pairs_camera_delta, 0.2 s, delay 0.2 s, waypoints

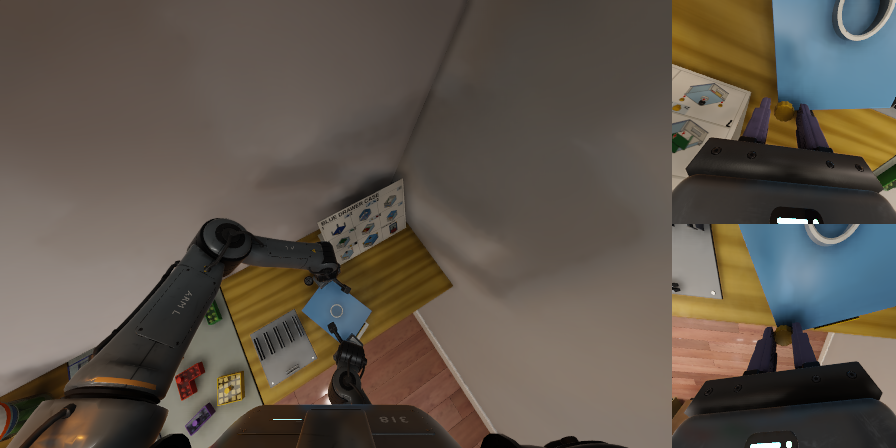R 40 447 823, 0 37 93, 68 -68 27, 25. L -34 220 909, 0 37 93, -76 61 -24, 38. Base. Head 0 69. Camera 1845, 0 -36 -93

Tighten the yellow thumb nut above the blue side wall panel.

R: position x=+0 y=-1 z=-1 rotation rx=+0.0 ry=-0.1 rz=-0.3 grip=+15 | L: position x=+0 y=-1 z=+0 rotation rx=+0.0 ry=-0.2 rz=-0.5 grip=+2 | base forward=+0 left=+0 turn_left=+0.0 | head pan=-0.5 tilt=+0.0
